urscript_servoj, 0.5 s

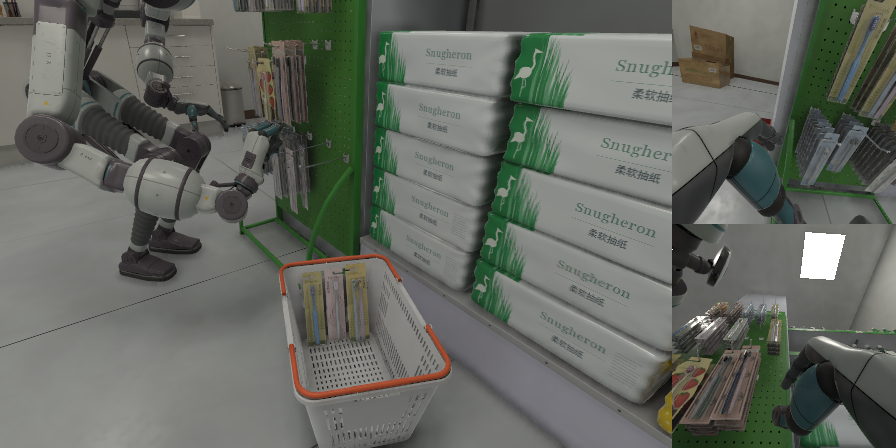R joints 36 31 -19 84 -4 75 65, 597 -175 588, 31 94 12, 18 -19 97, 16, tips 21 32 153, 23 84 155, 8 55 93. L joints -34 49 -28 132 97 66 -8, 157 269 481, 61 -32 -72, -50 -86 -5, 119, tips 21 14 152, 30 -130 154, 6 -130 154. Torso joints 223. Camera 967 -1246 865, -17 88 -45, 98 19 0
servoj([0.6298, 0.5429, -0.3374, 1.4614, -0.0752, 1.3035, 1.1267]) # right
rq_move(220) # right
set_thumb([0.021, 0.032, 0.153]) # right
set_index([0.023, 0.084, 0.155]) # right
set_middle([0.008, 0.055, 0.093]) # right
servoj([-0.5919, 0.8484, -0.4882, 2.3066, 1.6904, 1.1482, -0.1316]) # left
rq_move(0) # left
set_thumb([0.021, 0.014, 0.152]) # left
set_index([0.030, -0.130, 0.154]) # left
set_middle([0.006, -0.130, 0.154]) # left
set_torso([0.223])

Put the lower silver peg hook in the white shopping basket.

servoj([0.6423, 0.5605, -0.3314, 1.5059, -0.0641, 1.2912, 1.1159]) # right
set_thumb([0.022, 0.032, 0.153]) # right
set_index([0.022, 0.084, 0.155]) # right
set_middle([0.008, 0.054, 0.094]) # right
servoj([-0.5971, 0.8271, -0.4623, 2.3066, 1.6464, 1.1321, -0.1085]) # left
set_torso([0.174])
